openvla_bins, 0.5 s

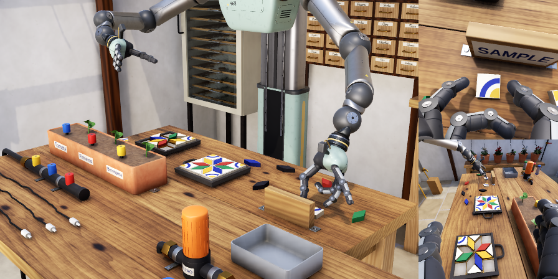R -265 -284 1889, 61 52 -60, -76 16 -63, 126, tips 0 -75 145, 23 74 147, 0 74 147, -23 74 147. L 286 155 1386, -41 89 -20, -74 -20 64, 53, tips 0 36 145, 23 -103 128, 0 -34 147, -23 22 98. Base. Camera 646, -2 -95 -32

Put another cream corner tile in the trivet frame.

128 128 128 128 128 128 255 128 128 128 128 128 128 128 128 128 128 128 128 128 129 129 128 128 128 107 128 128 128 128 128 128 128 128 128 128 128 128 128 128 128
